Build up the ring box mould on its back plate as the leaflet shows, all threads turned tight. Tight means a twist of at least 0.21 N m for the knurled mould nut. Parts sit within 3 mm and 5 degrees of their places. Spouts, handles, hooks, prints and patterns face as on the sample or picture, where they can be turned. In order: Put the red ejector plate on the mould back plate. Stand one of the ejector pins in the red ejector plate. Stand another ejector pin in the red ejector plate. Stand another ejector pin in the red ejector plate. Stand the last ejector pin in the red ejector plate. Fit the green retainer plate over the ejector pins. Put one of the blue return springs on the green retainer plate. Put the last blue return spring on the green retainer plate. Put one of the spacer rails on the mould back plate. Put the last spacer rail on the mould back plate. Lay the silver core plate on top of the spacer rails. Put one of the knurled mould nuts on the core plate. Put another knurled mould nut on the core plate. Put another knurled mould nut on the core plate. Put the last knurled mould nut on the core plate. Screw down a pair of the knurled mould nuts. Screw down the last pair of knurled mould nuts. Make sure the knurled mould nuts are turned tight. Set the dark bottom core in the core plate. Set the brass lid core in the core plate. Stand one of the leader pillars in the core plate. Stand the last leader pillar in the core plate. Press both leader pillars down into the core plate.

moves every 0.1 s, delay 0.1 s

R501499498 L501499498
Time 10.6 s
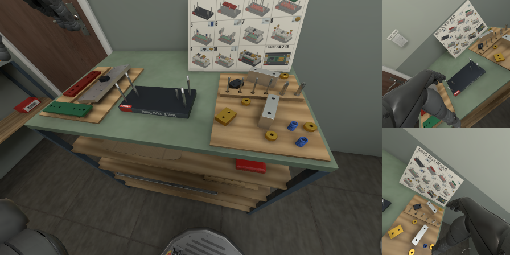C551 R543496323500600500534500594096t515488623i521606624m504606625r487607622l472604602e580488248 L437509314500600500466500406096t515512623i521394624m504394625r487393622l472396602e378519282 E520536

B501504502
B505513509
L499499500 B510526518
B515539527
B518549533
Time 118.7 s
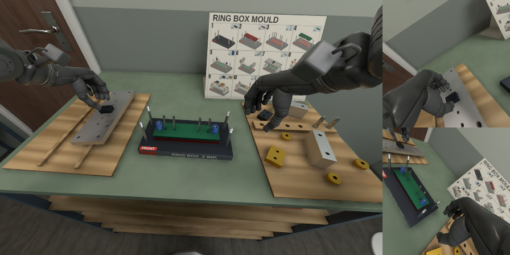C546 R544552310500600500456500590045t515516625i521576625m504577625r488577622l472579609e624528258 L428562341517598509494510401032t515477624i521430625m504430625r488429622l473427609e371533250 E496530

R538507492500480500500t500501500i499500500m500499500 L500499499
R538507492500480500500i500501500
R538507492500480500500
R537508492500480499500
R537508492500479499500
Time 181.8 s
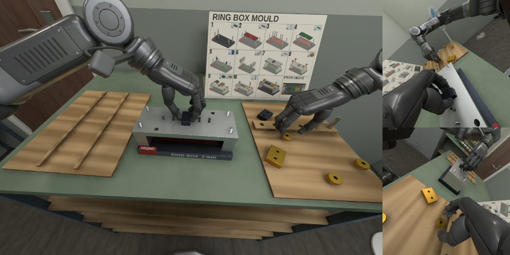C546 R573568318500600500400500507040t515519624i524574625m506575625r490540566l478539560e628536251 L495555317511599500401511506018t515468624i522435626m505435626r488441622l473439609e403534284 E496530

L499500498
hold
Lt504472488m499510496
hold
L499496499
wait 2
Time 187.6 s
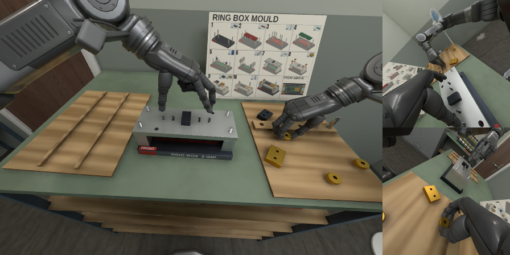C546 R572574318500600500400500507021t515529624i524565625m506565624r490543556l478542551e629538251 L495548317510599499401510506096t515512623i524395625m506394625r490460567l479461562e405530284 E496530

R499480499 L482498498500494500500t500484501i500511501m500512500
R498464499 L467496498500490501500t500487501i500512500m500512500e474497484
R495453499 L456496497500487501500i500510500m500512500e466497477
R486452500500502500500 L448495497500485502500i500510500m500512500e464497473
R473460501500505500500 L446496497499484502500t500499498i500511500m500512500e464502471
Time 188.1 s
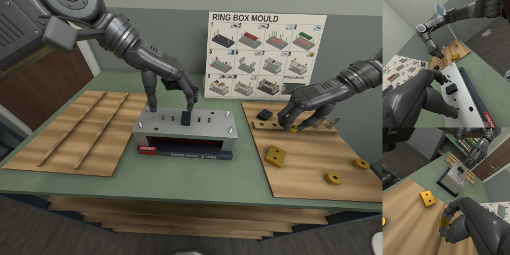C546 R570557318500600500400500508021t515529624i524565625m506565624r490543556l478542551e627533254 L479547317508600501401509489069t515496625i524412626m506411625r490460566l479461560e392530275 E496530

R459473502500509500500 L445495497499484502500t500494499i500511500m500512500e467502470
R449486503500511500500 L446495497499485502500t500491500i500511500m500512500e470503470
R444492503500513500500e485482517 L446494497499485502500t500490500i500505500m500507500e473502469
R443496503500513500500e482481519 L445495497499484502500t500490500i500506500m500505500e475501467
R443495503500513500500e480480520 L445495497499484502500t500490500m500503500
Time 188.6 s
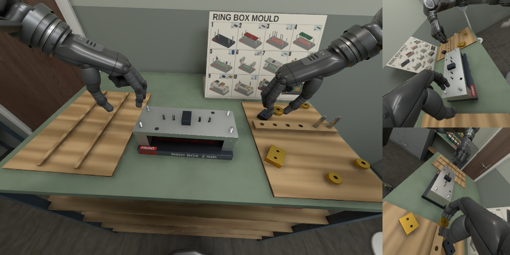C546 R549550320500600500403500524021t515529624i524565625m506565624r490543556l478542551e620524262 L455544316505600501406505465046t515486625i524425626m506426625r490460566l479461560e377530259 E496530

R442496503500512500500e475479523 L445495497499484502500t500497499i500505499m500504499r500500499l500500499
R443496504501512500500e472478523 L447496498499484503500t501487497i499509498m500509497r500500497l500500498
R444497504501512501500e469477522 L449495498499484503500t500499500i500501500m500501500r500500499l501500500
R444496504501513501500e466476521 L456495498500486502500t501490498i500503499m500503499r500500499l501500499
R444496503500513501500e461474520 L465496498500490502500t499503501i501495501m500496502r500500502l500500501
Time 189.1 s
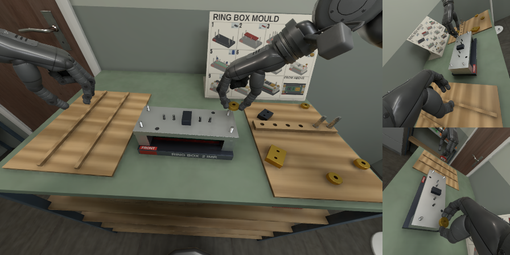C546 R521549323500600500410501544021t515529624i524565625m506565624r490543556l478542551e606513273 L428543315502600500420502441028t515475624i523433625m506432624r490460565l479461559e369532245 E496530

R444496503500513500500e456475520 L478497498500494501500m500497501r500500501
R444496504500513500500e453475517
R444496504501513500500e449475514
R445495504501512501500e447477511 Lt500501500
R447496503501513501500e446479507
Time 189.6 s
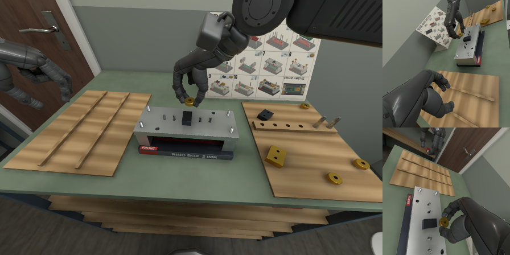C546 R493547325501600500422501562021t515529624i524565625m506565624r490543556l478542551e582500281 L420542315501600501424501435033t515477624i524429625m506429625r490460566l478461560e368532243 E496530

R450497503500515501500e446482504
R457499502500512501500e452488503 L501499499
R465501502501507501500
R478505501501503500500
R490508500
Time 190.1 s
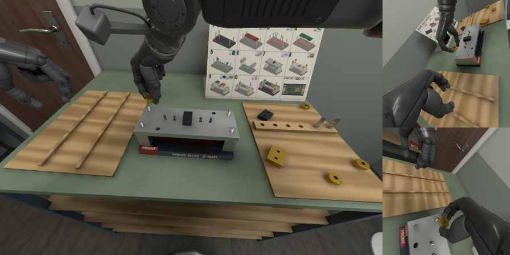C546 R470548327500600500434500576021t515529624i524565625m506565624r490543556l478542551e561495283 L420542315501600501424501435033t515477624i524429625m506429625r490460566l478461560e368533243 E496530

R498506500
hold
hold
hold
hold
R501499499
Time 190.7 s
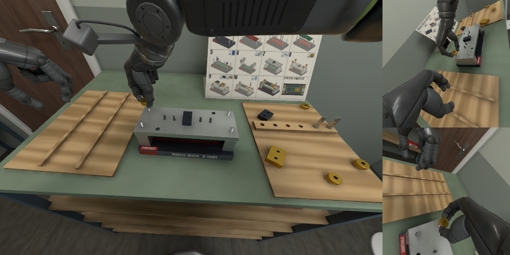C546 R469550327500600500435500576021t515529624i524565625m506565624r490543556l478542551e560495284 L420542315501600501424501435033t515477624i524429625m506429625r490460566l478461560e368533243 E496530

R502499499 L502499500
R503499499t500509497m500497499 L503499500
hold
L502498499
hold
hold
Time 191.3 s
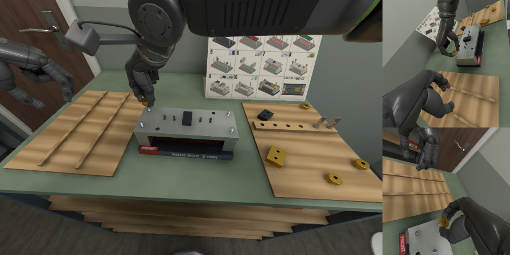C546 R469550327500600500435500576021t515529623i524565625m506566624r490543556l478542551e561495284 L421542315501600501424501435033t515477624i524429625m506429625r490460566l478461560e368532243 E496530

hold
R501500499
R501502499
R501503499
R501504499
R501504499
R501504499
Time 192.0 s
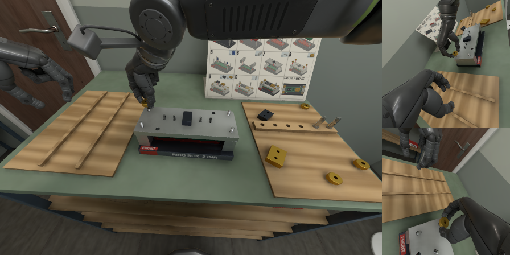C546 R469552327500600500435500576021t515529623i524565625m506566624r490543556l478542551e561496284 L421542315501600501424501435033t515477624i524429625m506429625r490460566l478461560e368532243 E496530

R501504499
R501504499
R501504499
R501503499
hold
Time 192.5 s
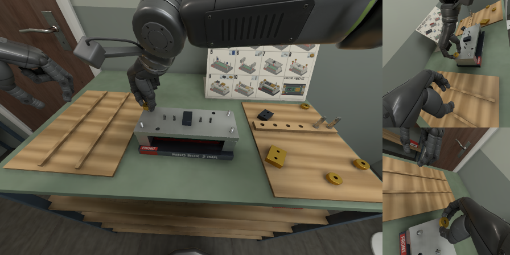C546 R469554327501600500435500576021t514529623i524565625m506566624r490543556l478542551e561497285 L421542315501600501424501435033t515477624i524429625m506429625r490460566l478461560e368532243 E496530

hold
R501501499
hold
hold
L501499499
hold
hold
R501499499
hold
Rt502509498i499494498
R501499499
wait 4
Rt501506499i500496499
Rt500502500i500499500m500499500
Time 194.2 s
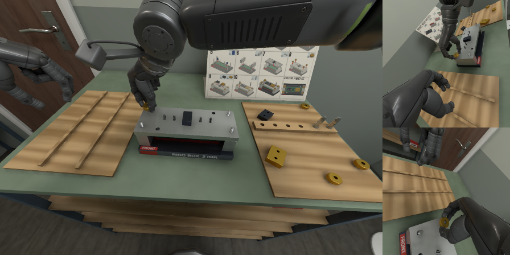C546 R469555327500600500435500576025t514527624i524567625m506567624r490543556l478542551e561497285 L421542315501600501424501435033t515477624i524429625m506429625r490460566l478461560e368532243 E496530

Rt500499500i500501500m500501500
Rt500499500i500502500m500502500
Rt500498500i500502500m500502500
Rt500498500i500502500m500503500
Rt500494500i500506500m500506500r500499502l500499501
Rt501494500i500506500r500498504l500499503
Rt501495500i500505500r500497505l501498506
Rt501497500m500502500r500499506l500499504
R502496499m500501500
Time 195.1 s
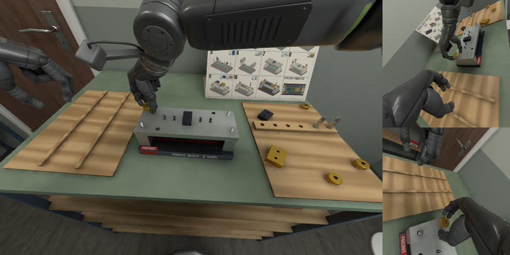C546 R469555327500600500435500576037t515521624i524573625m506573624r490541560l478540555e560497285 L421542315501600501424501435033t515477624i524429625m506429625r490460566l478461560e368532243 E496530

R503488498m500501501r500500504l500500502
R509480496
R524479491r500500502
R541484485l501500502e539494487
R550491482r500500501e548497484
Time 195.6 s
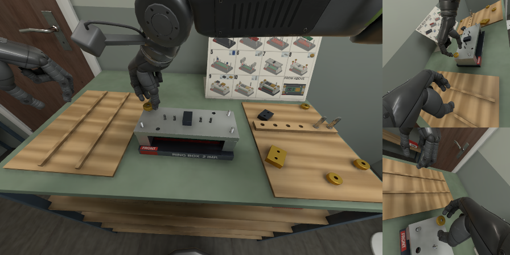C546 R475548325500600500435500576039t515520624i524574625m506574625r490541565l478540557e570495282 L421542315501600501424501435033t515477624i524429625m506429625r490460566l478461560e368532243 E496530

R553498481e550501483
R554501481l500499501e551506482
R554501480e552515484
R554502480e554523484
R554502481e551525481
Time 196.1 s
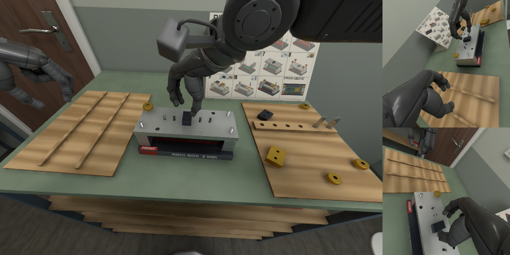C546 R501548316500600501435500576039t515520624i524574625m506574625r490540566l479539559e596500273 L421542315501600501424501435033t515477624i524429625m506429625r490460566l478461560e368533243 E496530

R553501481499499500500e549529479
R554501480e546533477
R554501481
R554502481
R553501481e536537468
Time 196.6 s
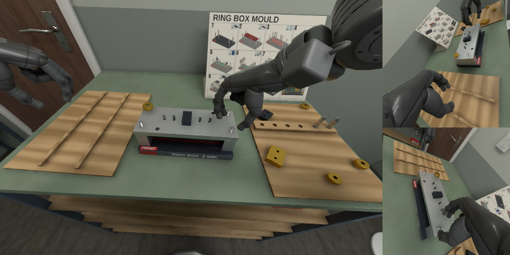C546 R527549307500600500434500575039t515520624i524574625m506574625r490540566l479539560e619515259 L421542315501600501424501435033t515477624i524429625m506429625r490460566l478461560e368533243 E496530

R553501481
R554501481
R554501481
R553501480
R552501480
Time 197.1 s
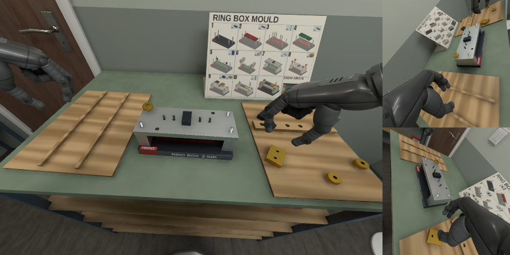C546 R556550296499600500434500575039t515520624i524574625m506574625r490540566l479539560e632535240 L421542316501600501424501435033t515477624i524429625m506429625r490460566l478461560e367533243 E496530

R553501481
R553502481
R552506482
R548513483
R536527487
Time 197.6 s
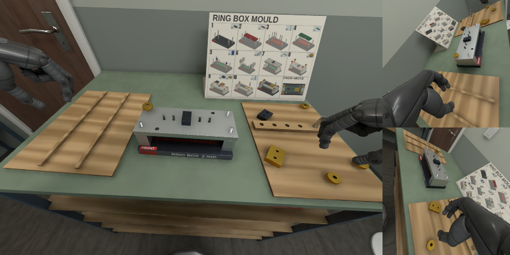C546 R579553288499600500434500575039t515520624i524574625m506574625r490540566l479539560e635553221 L421542316501600501424501435033t515477624i524429625m506429625r490460566l478461560e367533244 E496530

R522538492
R509539496
R502528498e496514486
R499514499e498508494
R499504500
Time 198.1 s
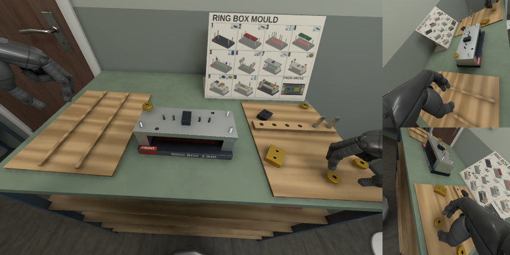C546 R587568285500600499434500575039t515520624i524574625m506574625r490540566l479539560e633562211 L421542316501600501424501435033t515477624i524429625m506429625r490460566l478461560e367533244 E496530

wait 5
R499499499
hold
hold
R499500499
R497504499
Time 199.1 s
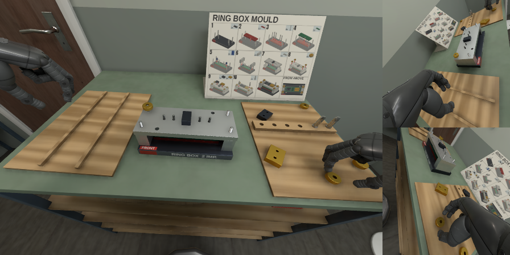C546 R587569285500600500434500575039t515520624i524574625m506574625r490540566l479539560e633562211 L421542316501600501424501435033t515477624i524429625m506429625r490460566l478461560e367533244 E496530

R494510499
R495511499
R498509499
R500505499
hold
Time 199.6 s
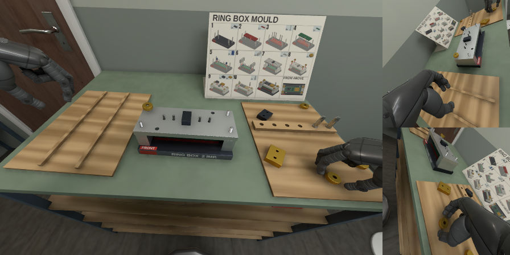C546 R586574285500600499434500575039t515520624i524574625m506574625r490540566l479539560e633563209 L421542316501600501424501435033t515477624i524429625m506429625r490460566l478461560e367533244 E496530

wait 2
Rt500505501i500495501m500494500
Rt500510501i500489501m500489500
Rt500511500i500488500m500488500
Rt500504499i499497499m500498499
Rt500507498i499497498m500496498r500500498l500501498
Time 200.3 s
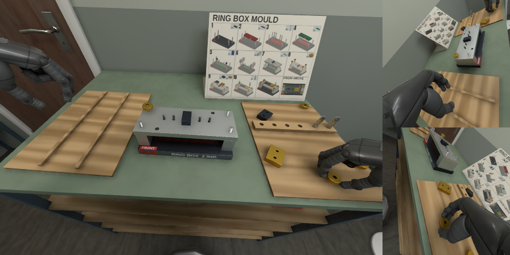C546 R586574285500600500434500575022t515527625i524564626m506565626r490540566l479539560e633563208 L421542316501600501424501435033t515477624i524429625m506429625r490460566l478461560e367533244 E496530

Rt501512496i499496498m500495497r500500497l501500497
Rt501511497l501501497
Rr500500497l501501497
Rt500509498i499495499m500494498r500500497
Rl500500498
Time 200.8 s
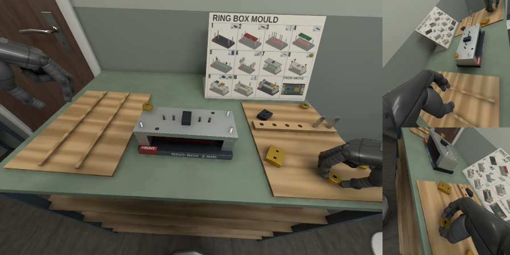C546 R586574285500600500434500575021t515529624i524564625m506565625r490540562l479540556e633563208 L421542316501600501424501435033t515477624i524429625m506429625r490460566l478461560e367533244 E496530

Rr500500497l500500498
R500497499
R500487499r500501497l500501498
R498474499
R492461500
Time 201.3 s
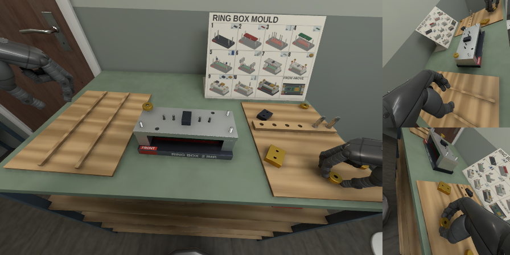C546 R586571285500600500434500575021t515529624i523564625m506565625r491541558l479541553e634561211 L421542316501600501424501435033t515477624i524429625m506429625r490460566l478461560e367533244 E496530

R483456503r499501498l500501499
R468463506
R455475509
R447486510
R444490511
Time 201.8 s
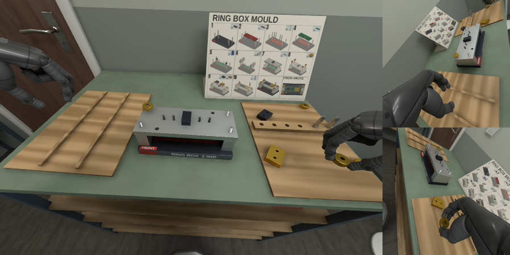C546 R569554289500600499434501575021t515529624i523564625m506565625r490542556l478542551e635546228 L421542316501600501424501435033t515477624i524429625m506429625r490460566l478461560e367533244 E496530

R444492511e490463542
R444492511
R445492510
R445493510
R446493511e471462542
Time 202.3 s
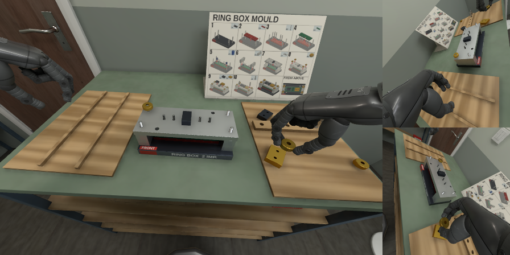C546 R541551295500600499434501575021t515529624i523564625m506565625r490542556l478542551e627526251 L421542316501600501424501435033t515477624i524429625m506429625r490460566l478461560e368533243 E496530

R445492511e465462541
R445492511e461465539
R445492511e456468537
R445492511e454471533
R446492511e452474530
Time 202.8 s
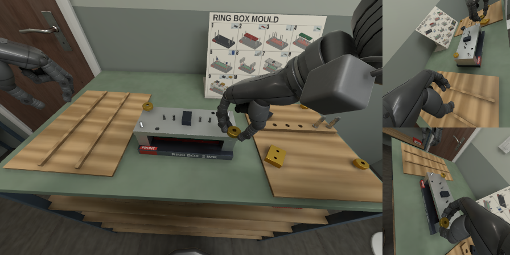C546 R516548300501600499434501575021t515529624i523564625m506565625r490542556l478542551e607509270 L421542315501600501424501435033t515477624i524429625m506429625r490460566l478461560e368533243 E496530

R445492511e449478528
R446492511e448481524
R445493511e447484521
R445493511
R446494511
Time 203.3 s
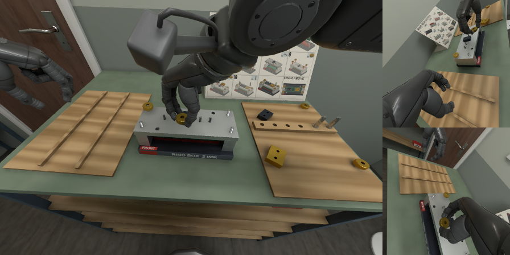C546 R488545307500600499434501575021t515529624i523564625m506565625r490542556l478542551e580499282 L421542316501600501424501435033t515477624i524429625m506429625r490460566l478461560e368532243 E496530

R450497510
R462505508
R475513505e475502506
R489514502
R497510500
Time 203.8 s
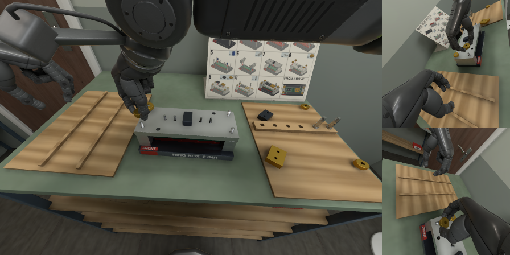C546 R468547311501600499434501575021t515529624i523564625m506565625r490542556l478542551e564499286 L421542315501600501424501435033t515477624i524429625m506429625r490460566l478461560e368532243 E496530

R501505499
R502502499501500500500t502510497i500496499r500501499l500500499
hold
hold
R501498499
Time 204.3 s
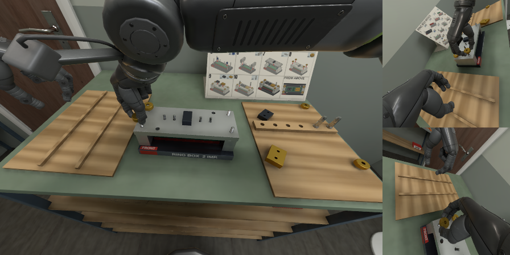C546 R467550311500600500434500575021t516529624i524564625m506565625r490543556l478542551e563499287 L421542315501600501424501435033t515477624i524429625m506429625r490460566l478461560e368532243 E496530

hold
hold
R502498499
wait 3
R501499499
R501501499
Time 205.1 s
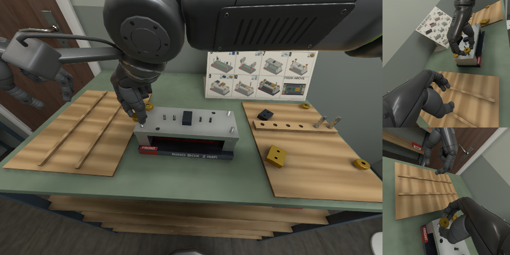C546 R468549311500600500434500575021t516529624i524564625m506565625r490543555l478542550e564499286 L421542315501600501424501435033t515477624i524429625m506429625r490460566l478461560e368532243 E496530

R501503499t500510498
R501504499
R501504499
R501504499
R502504499
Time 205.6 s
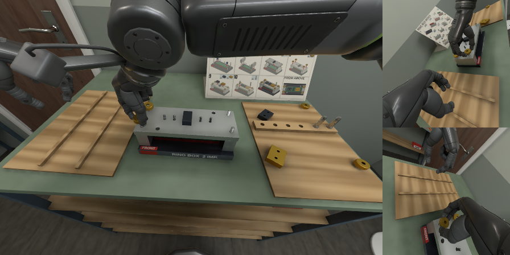C546 R468552311500600500434500575021t515529624i524564625m506565625r490543555l478542550e564500287 L421542315501600501424501435033t515477624i524429625m506429625r490460566l478461560e368532243 E496530

R502504499
R501504499
R501504499
R501504499
hold
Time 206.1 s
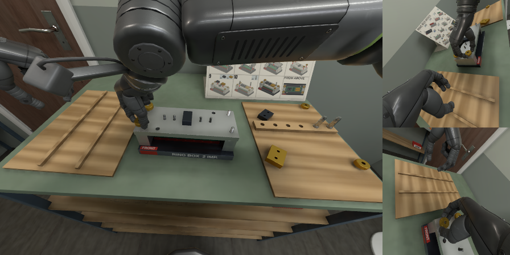C546 R468554311500600500434500575021t515529624i524564625m506565625r490543555l478542550e564501288 L421542315501600501424501435033t515477624i524429625m506429625r490460566l478461560e368532243 E496530

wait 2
Rt500505499i500498500m500497499
Rt500499500i500499500m500499500
Ri500501500m500501500
Rt500498500i500502500m500501500
Rt500498500i500502500m500502500
Rt500497500i500503500m500503500
Rt500493500i500508500m500508500r500499504l500499503
R501499499i499507500
Rt500495500m500504500r500498507l501498506
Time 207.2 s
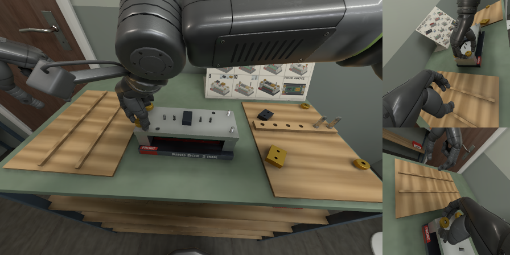C546 R468555311500600500434500575034t515523624i524571626m506572625r490542557l478541552e564501288 L421542315501600501424501435033t515477624i524429625m506429625r490460566l478461560e368532243 E496530

Rr500499504l501499503
R501499499
Rr500500502l501499503
R501492499r500500502
R502481499r500500502
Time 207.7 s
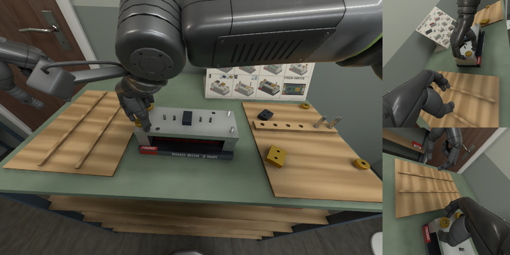C546 R468554311500600500434500575040t515519624i524574626m506575625r490541564l479539558e564501288 L421542315501600501424501435033t515477624i524429625m506429625r490460566l478461560e368532243 E496530

R512472498r500500502l500500502
R528470496e524491489
R545478494
R554490493
R559502493
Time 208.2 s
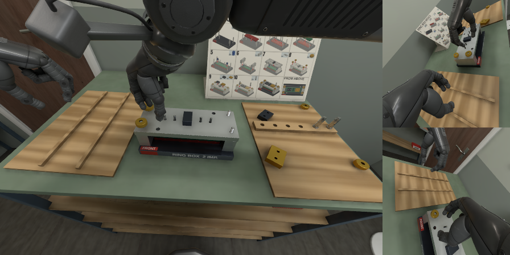C546 R483544310500600501434499575040t515519624i524574626m506575625r490541566l479539560e579500283 L421542315501600501424501435033t515477624i524429625m506429625r490460566l478461560e368533243 E496530

R559505493e554514483
R558505493e553516479
R558504492e552519476
R559505492e550524474
R559504493e548527471
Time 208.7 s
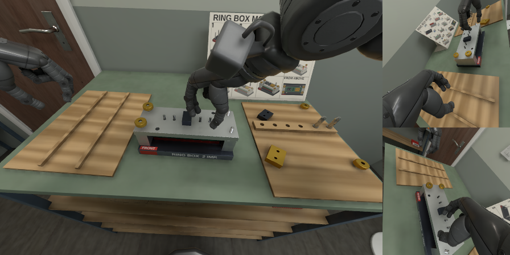C546 R511546306500600501434499575040t515519624i524574626m506575625r490541566l479539560e605509272 L421542315501600501424501435033t515477624i524429625m506429625r490460566l478461560e368533243 E496530

R560505493e545530468
R559504493e542530464
R559505492
R559505492
R559505493
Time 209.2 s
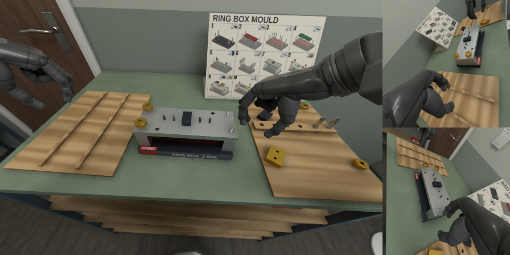C546 R541549303500600501434499575040t515519624i524574626m506575625r490541566l479539560e625525254 L421542316501600501424501435033t515477624i524429625m506429625r490460566l478461560e367533243 E496530

R559504493
R558504493
R557504493
R558504493
R558504493
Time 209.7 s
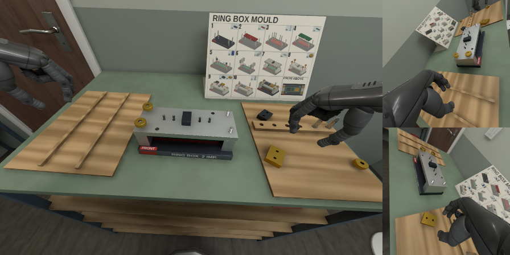C546 R573552299500600500434500575040t515519624i524574626m506575625r490541566l479539560e634542234 L421542316501600501424501435033t515477624i524429625m506429625r490460566l478461560e367533243 E496530

R558504493
R558504493e502521474
R557505493e500520478
R558505493e499518482
R553511493e499515483
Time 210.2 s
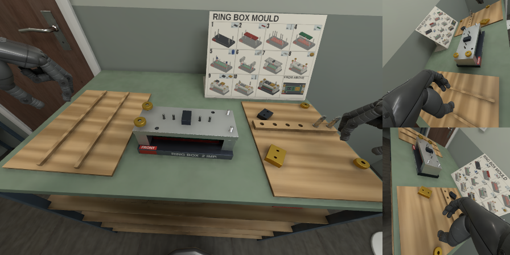C546 R599554296500600500434499575040t515519624i524574626m506575625r490541566l479539560e635552221 L421542315501600501424501435033t515477624i524429625m506429625r490460566l478461560e367532243 E496530

R546522494e498516482
R533531495
R516531498
R504523499
hold
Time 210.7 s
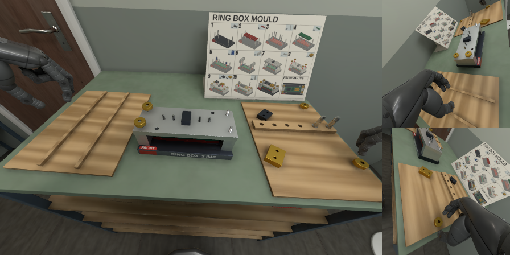C546 R613568295500600500434500575040t515519624i524574626m506575625r490541566l479539560e634559213 L421542316501600501424501435033t515477624i524429625m506429625r490460566l478461560e367533244 E496530

hold
R499498499
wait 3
R499499499
R498499500
hold
hold
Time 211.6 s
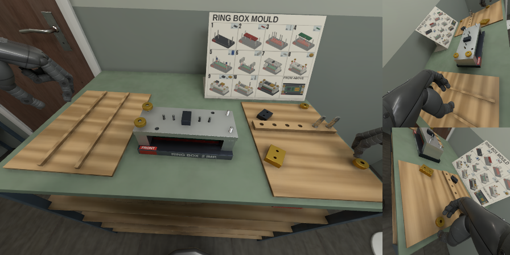C546 R613569295500600500434500575040t515519624i524574626m506575625r490541566l479539560e634559212 L421542316501600501424501435033t515477624i524429625m506429625r490460566l478461560e367533244 E496530

hold
R497505500
R494511500
R495513500
R498510500
hold
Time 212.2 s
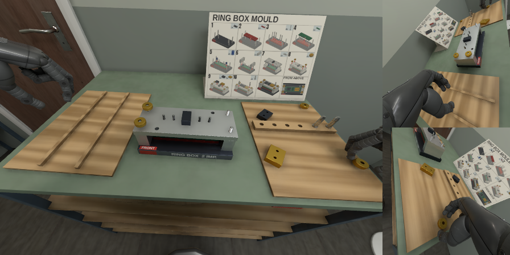C546 R611573295500600500434500575040t515519624i524574626m506575625r490541566l479539560e634560211 L421542316501600501424501435033t515477624i524429625m506429625r490460566l478461560e367533244 E496530

hold
R499499499
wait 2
Rt500505500i500494500m500494500
Rt500511500i500488500m500489500
Rt500511500i500488500m500488500
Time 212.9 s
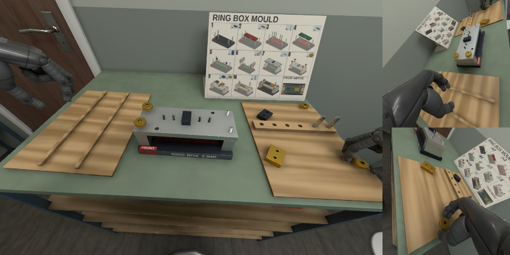C546 R611574295500600500434500575030t515524624i524569626m506569625r490541566l479539560e634560210 L421542316501600501424501435033t515477624i524429625m506429625r490460566l478461560e367533244 E496530

Rt500506500i500494500m500495500
Rt500500499
Rt501505499i499497499m500498499r500500499l500500499
Rt501509497i499495498m500496498r500500497l501500497
Rt501511497m500495498
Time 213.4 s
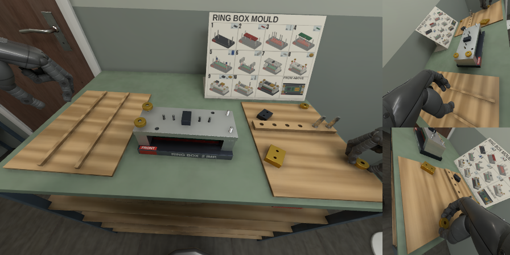C546 R611574295500600500434500575022t515527624i523563626m507565625r490541565l479539559e634560210 L421542316501600501424501435033t515477624i524429625m506429625r490460566l478461560e367533244 E496530

Rt501512497i499494498m499494498r500500497l501501497
Rr500500497l501500497
Ri499493498
Rr500500497l500500498
hold
R499497499r500501497l500500498
